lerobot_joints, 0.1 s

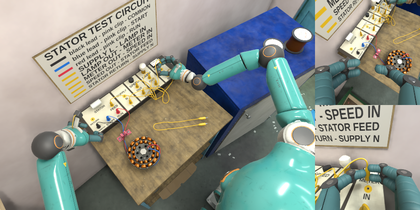R joints 111 72 -106 102 -12 -50 -149, 735 -254 83, 99 6 -16, 7 -100 4, 3, tips 0 -11 130, 12 9 130, -12 10 131. L joints 114 70 -59 73 -69 85 -125, 637 214 216, 23 -46 -86, -92 -39 -4, 29, tips 0 24 130, 12 -23 131, -12 -22 131. Torso joints 387. Base. Camera 253 241 942, 34 -32 -88, -73 -68 -3
{"right_j1.pos": 110.8, "right_j2.pos": 71.9, "right_j3.pos": -106.4, "right_j4.pos": 102.2, "right_j5.pos": -12.3, "right_j6.pos": -50.4, "right_j7.pos": -148.6, "right_grip.pos": 3, "right_thumb_x.pos": 0.0, "right_thumb_y.pos": -11.1, "right_thumb_z.pos": 129.7, "right_index_x.pos": 11.5, "right_index_y.pos": 8.5, "right_index_z.pos": 130.3, "right_middle_x.pos": -11.5, "right_middle_y.pos": 10.2, "right_middle_z.pos": 130.6, "left_j1.pos": 113.9, "left_j2.pos": 70.4, "left_j3.pos": -59.1, "left_j4.pos": 72.7, "left_j5.pos": -69.0, "left_j6.pos": 84.5, "left_j7.pos": -125.0, "left_grip.pos": 23, "left_thumb_x.pos": 0.0, "left_thumb_y.pos": 23.7, "left_thumb_z.pos": 129.7, "left_index_x.pos": 11.5, "left_index_y.pos": -22.9, "left_index_z.pos": 131.1, "left_middle_x.pos": -11.5, "left_middle_y.pos": -22.3, "left_middle_z.pos": 130.6, "t1.pos": 387.2, "forward.pos": 0.0, "left.pos": 0.0, "turn_left.pos": 0.0}

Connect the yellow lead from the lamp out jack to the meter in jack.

{"right_j1.pos": 109.9, "right_j2.pos": 71.6, "right_j3.pos": -106.6, "right_j4.pos": 102.1, "right_j5.pos": -13.1, "right_j6.pos": -50.8, "right_j7.pos": -148.4, "right_grip.pos": 0, "right_thumb_x.pos": 0.0, "right_thumb_y.pos": 8.0, "right_thumb_z.pos": 115.1, "right_index_x.pos": 11.5, "right_index_y.pos": -5.6, "right_index_z.pos": 121.0, "right_middle_x.pos": -11.5, "right_middle_y.pos": -7.5, "right_middle_z.pos": 120.5, "left_j1.pos": 113.9, "left_j2.pos": 70.4, "left_j3.pos": -59.1, "left_j4.pos": 72.7, "left_j5.pos": -69.0, "left_j6.pos": 84.5, "left_j7.pos": -125.0, "left_grip.pos": 23, "left_thumb_x.pos": 0.0, "left_thumb_y.pos": 23.2, "left_thumb_z.pos": 129.7, "left_index_x.pos": 11.5, "left_index_y.pos": -23.0, "left_index_z.pos": 131.0, "left_middle_x.pos": -11.5, "left_middle_y.pos": -22.2, "left_middle_z.pos": 130.5, "t1.pos": 387.2, "forward.pos": -0.1, "left.pos": 0.0, "turn_left.pos": 0.0}
